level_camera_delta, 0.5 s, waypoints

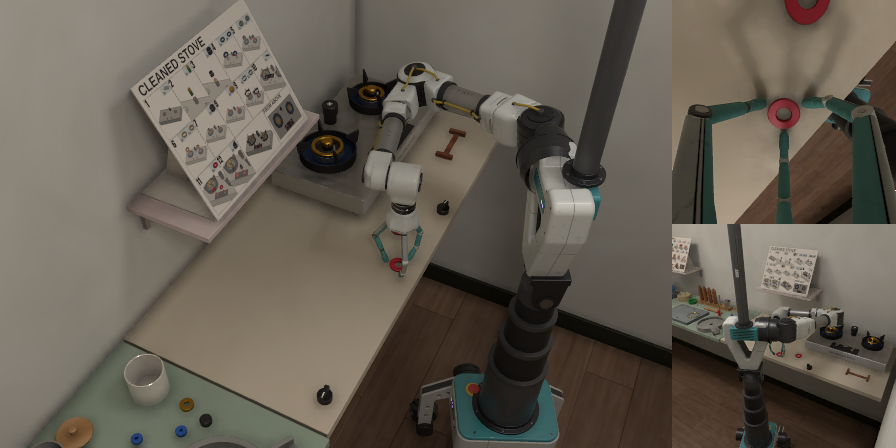R 162 1423 1287, 0 100 0, 91 0 -40, 57, tips 0 -34 199, 31 18 199, -30 18 199. Base. Camera 1434, 0 70 71, 100 0 0

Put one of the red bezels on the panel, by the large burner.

R500501500500500500485t500508500i494497500m507496500 B500500500
